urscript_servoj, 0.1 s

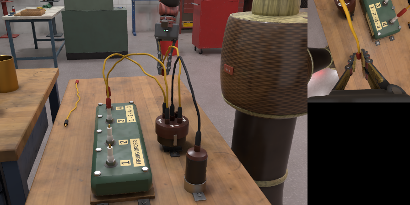R joints 35 10 60 98 59 23 24, 400 -146 173, 18 28 -94, 90 -44 4, 14. Torso joints 462. Base. Camera 803 908 512, -30 -87 -39, -95 32 0
servoj([0.6161, 0.1728, 1.0451, 1.7184, 1.0233, 0.4058, 0.4191])
rq_move(228)
set_torso([0.462])
set_base([0.000, 0.000, 0.0000])

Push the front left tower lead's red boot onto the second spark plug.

servoj([0.5833, 0.1378, 0.9299, 1.7771, 0.9279, 0.5373, 0.4794])
rq_move(255)
set_base([0.000, 0.000, 0.0001])
